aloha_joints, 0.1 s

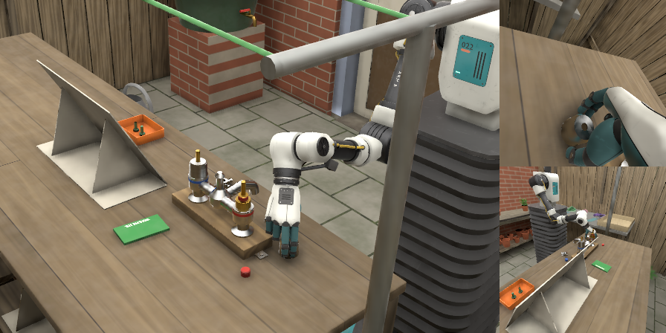R joints 23 -4 91 19 -84 -37, 538 -136 27, 0 0 -100, 76 65 0, 56, tips 15 11 124, 24 82 126, 6 82 125, -10 41 66, -21 40 60. Torso joints 400. Base. Camera 1464 645 949, -61 -60 -51, -71 70 2
[0.409, -0.067, 1.588, 0.335, -1.473, -0.639, 0.58, 0.015, 0.011, 0.124, 0.024, 0.082, 0.126, 0.006, 0.082, 0.125, -0.010, 0.041, 0.066, -0.021, 0.040, 0.060, 0.400, 0.000, 0.000, 0.000]

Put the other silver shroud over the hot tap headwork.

[0.406, -0.068, 1.578, 0.334, -1.459, -0.644, 0.34, 0.015, 0.022, 0.124, 0.024, 0.070, 0.126, 0.006, 0.070, 0.125, -0.010, 0.041, 0.066, -0.022, 0.040, 0.059, 0.400, 0.000, 0.000, 0.000]
